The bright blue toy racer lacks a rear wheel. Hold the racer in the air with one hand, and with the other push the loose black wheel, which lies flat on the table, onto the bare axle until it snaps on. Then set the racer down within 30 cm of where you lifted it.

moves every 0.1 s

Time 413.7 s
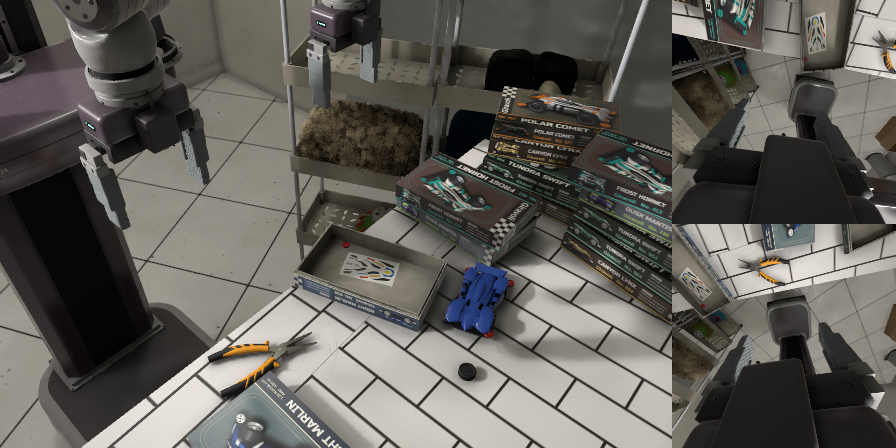C542 R450599372500600500432500427094e394506388 L503603439500600500431501428094e450505458

R499499500 L499499500500500500460
L501502494499499499460
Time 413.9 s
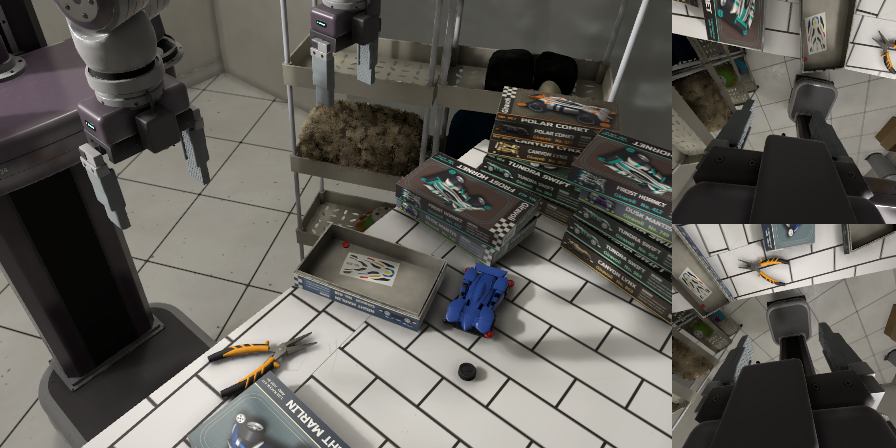C542 R450599372500600500432499427094e394506388 L503603439500600500431500428065e450505458

L505506484498498496462
L511512472496496493500
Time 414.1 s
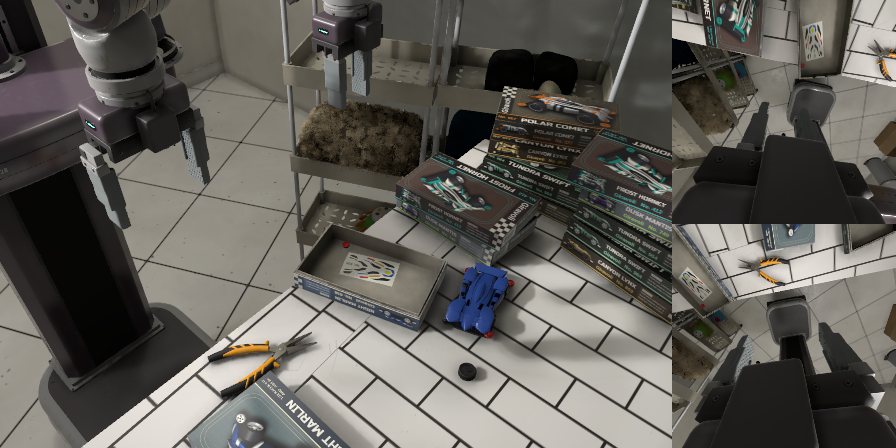C542 R450599372500600500432499427094e394506388 L505605435504600498433501426042e451505457

L516517461494494491500
L518520454493494490500
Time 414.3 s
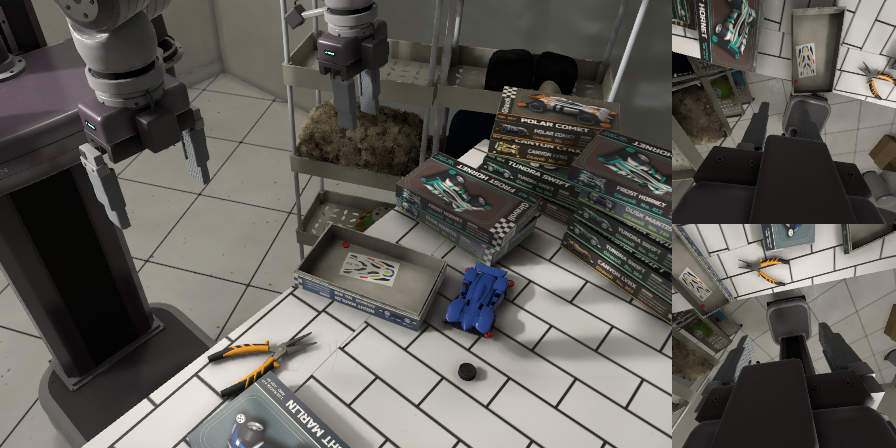C542 R450599372500600500432499427094e394506388 L509610426510599494436502423042e454508453

L519520452493494489500
L519521452493493488500
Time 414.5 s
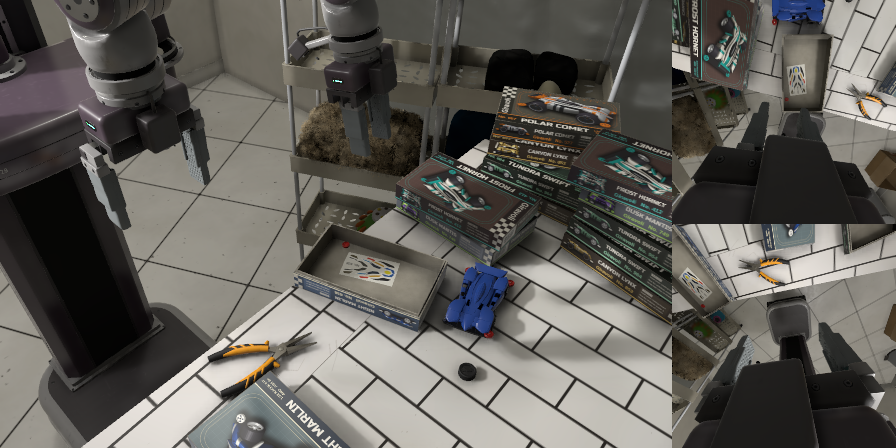C542 R450599372500600500432499427094e394506388 L513614415518598491440503420042e457511448

L519520452493493488500
L519520452492494488500
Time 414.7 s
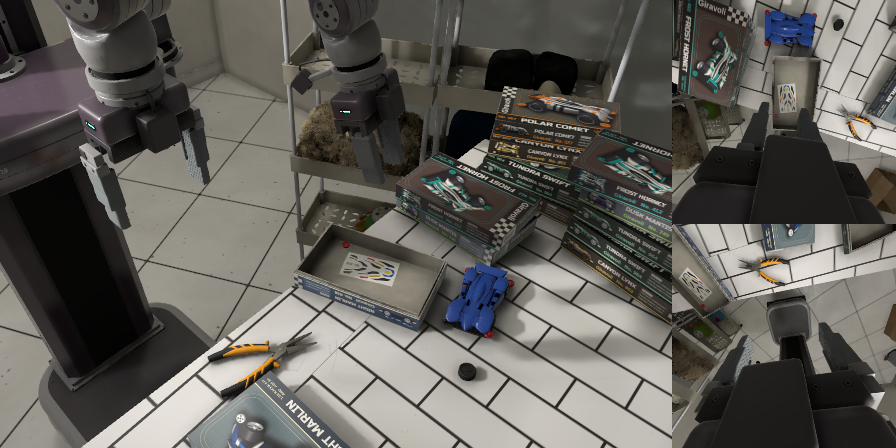C542 R450599372500600500432499427094e394506388 L517619405527596487444504417042e459515443

L520520452492494488500
L520520453492493489500
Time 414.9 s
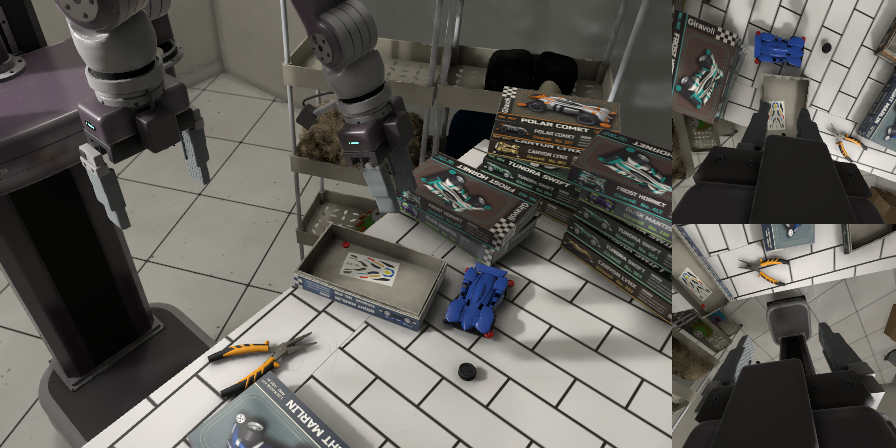C542 R450599372500600500432499427094e394506388 L521623395535592484449504414042e462520437

L519520452492493489500
L519520452492494488500
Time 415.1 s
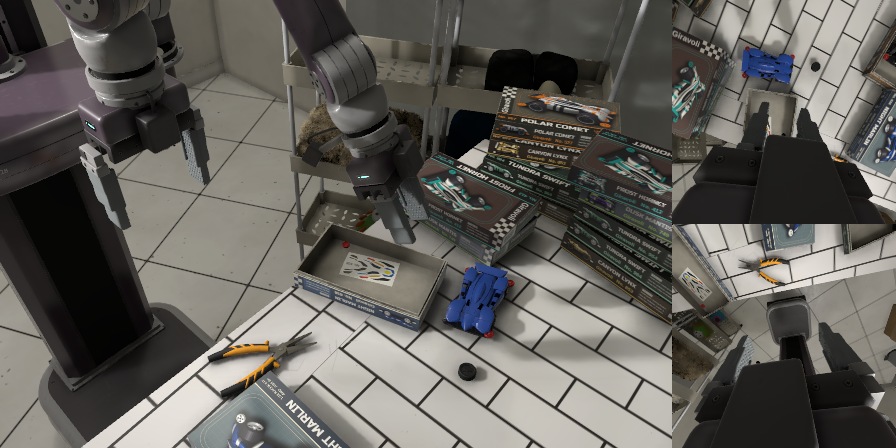C542 R450599372500600500432499427094e393506388 L524627387540590482452503412042e463527431

L519519453493494488500
L519520455493494489500
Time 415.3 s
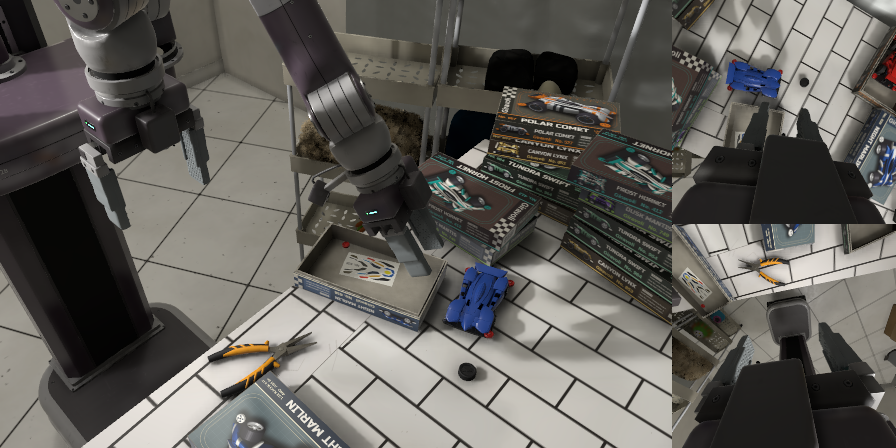C542 R450599372500600500432499427094e393506388 L529632375550584479458503409042e464536426

L520521457493494489500
L521527464494496491500
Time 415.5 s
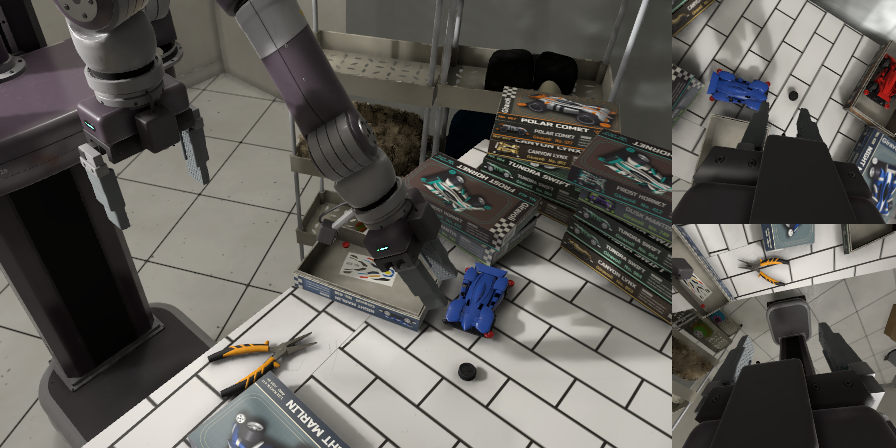C542 R450599372500600500432499427094e393506388 L534638366556579478462501408042e464547421

L523534474496497494500
L521533485
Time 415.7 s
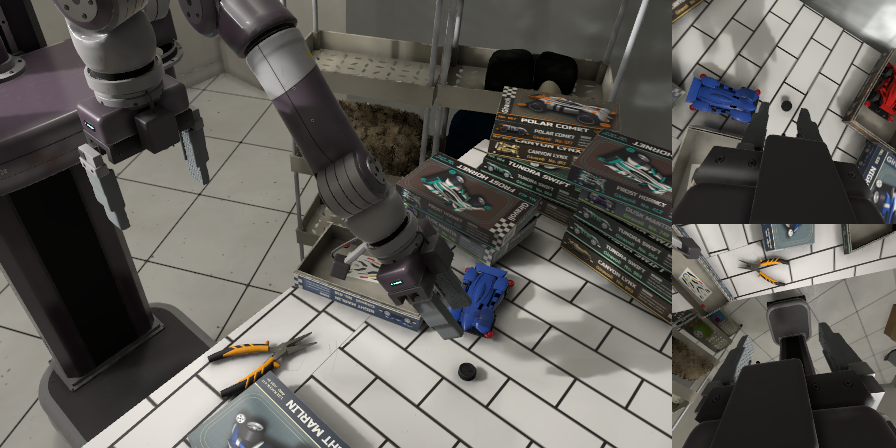C542 R450599372500600500432500427094e393506388 L538646361559578477464500407042e466558418

L516528492
L509517496
